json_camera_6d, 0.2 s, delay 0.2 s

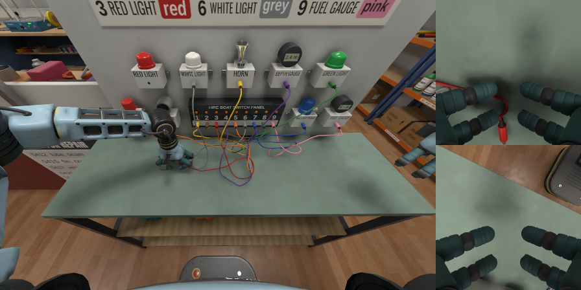R 510 66 393, 0 67 74, -90 31 -29, 26, tips 19 -21 109, 19 21 109, -19 21 109, -19 -20 109. L -161 86 583, 0 67 74, -100 -2 2, 21, tips 19 19 109, 19 -19 109, -19 -18 109, -19 18 109. Base. Head 0 48. Camera 503, 0 -67 -75
{"right": {"position": [0.510, 0.066, 0.393], "rotation": [0.427, 0.668, -0.609, -0.904, 0.314, -0.289], "gripper": 0.026, "thumb": [0.019, -0.021, 0.109], "index": [0.019, 0.021, 0.109], "middle": [-0.019, 0.021, 0.109], "ring": [-0.019, -0.020, 0.109]}, "left": {"position": [-0.161, 0.086, 0.583], "rotation": [-0.035, 0.743, -0.668, -0.999, -0.024, 0.025], "gripper": 0.021, "thumb": [0.019, 0.019, 0.109], "index": [0.019, -0.019, 0.109], "middle": [-0.019, -0.018, 0.109], "ring": [-0.019, 0.018, 0.109]}, "base": [0.000, 0.000, 0.000], "head": [-0.001, 0.838]}

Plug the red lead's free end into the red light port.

{"right": {"position": [0.510, 0.066, 0.393], "rotation": [0.427, 0.668, -0.609, -0.904, 0.314, -0.289], "gripper": 0.025, "thumb": [0.019, -0.021, 0.109], "index": [0.019, 0.021, 0.109], "middle": [-0.019, 0.021, 0.109], "ring": [-0.019, -0.020, 0.109]}, "left": {"position": [-0.159, 0.083, 0.587], "rotation": [-0.028, 0.742, -0.669, -1.000, -0.020, 0.019], "gripper": 0.021, "thumb": [0.019, 0.019, 0.109], "index": [0.019, -0.018, 0.109], "middle": [-0.019, -0.018, 0.109], "ring": [-0.019, 0.018, 0.109]}, "base": [0.000, 0.000, 0.000], "head": [-0.003, 0.837]}
